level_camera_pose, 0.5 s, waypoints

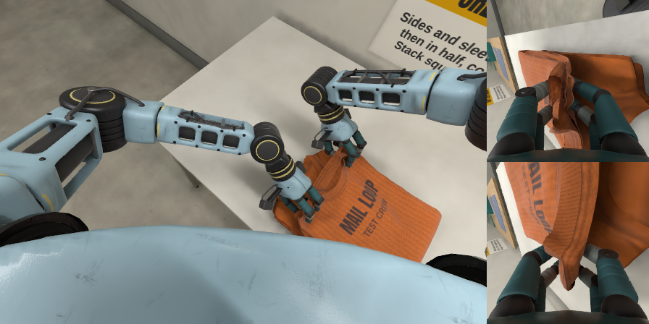R 289 553 259, 51 72 -47, -53 70 49, 2, tips 20 -8 132, 19 10 132, -19 6 131, -19 -9 133. L 158 553 114, 51 72 -47, -53 69 48, 2, tips 18 3 131, 19 -14 133, -19 -12 133, -19 5 131. Base. Head 6 66. Camera 1469, 0 91 41, 100 0 0
R572638315551572453447570549002t500500500i500500500m500500500r500500500 L539638279551572453447569548002t500500500i500500500m500500500r500500500 B500500500 E500500

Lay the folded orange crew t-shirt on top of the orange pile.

R571641316554569452449572546000t499525486i500466479m500469478r500535477 L538640280553569451449572547000t501480488i500536478m500535477r500470480
